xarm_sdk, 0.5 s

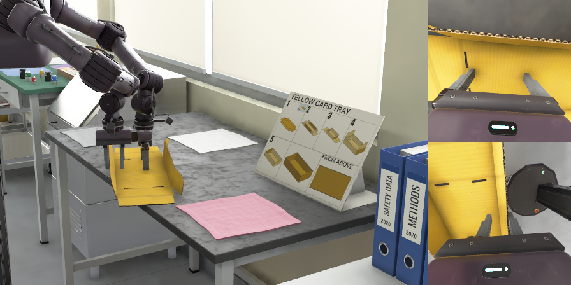R 319 -77 857, 0 0 -100, -100 -2 0, 35. L 422 77 815, 0 0 -100, 2 -100 0, 110. Base. Camera 343 -2146 1523, 14 95 -28, 99 -14 0
right.set_servo_cartesian([319.5, -77.2, 857.4, 179.8, 0.0, -88.9])
right.set_gripper_position(273)
left.set_servo_cartesian([422.3, 77.4, 814.8, 180.0, 0.2, 1.1])
left.set_gripper_position(847)
base.move(0.0, 0.0, 0.0)

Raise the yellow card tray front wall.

right.set_servo_cartesian([348.8, -77.6, 856.5, 179.8, -0.1, -89.0])
right.set_gripper_position(270)
left.set_servo_cartesian([422.0, 78.2, 804.4, 180.0, 0.2, 1.0])
left.set_gripper_position(850)
base.move(0.1, 0.0, 0.0)
